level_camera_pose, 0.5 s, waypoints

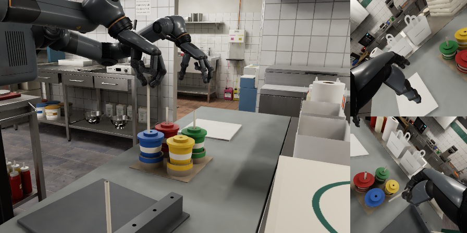R -75 116 772, 0 100 0, 100 0 -9, 6, tips 25 41 122, 25 59 122, 6 67 124, -13 40 67. L 74 150 1111, -1 100 0, -86 -1 50, 92, tips 17 8 123, 29 -101 125, 6 -101 125, -13 -40 66. Camera 392, 0 26 96, 100 -1 0
R481529443500600500600500491006t500500500i500500500m500500500r500500500 L519538528499600500414499550092t500500500i500500500m500500500r500500500

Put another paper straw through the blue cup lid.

R481527458500600500600500499000t500505498i500497499m500501500
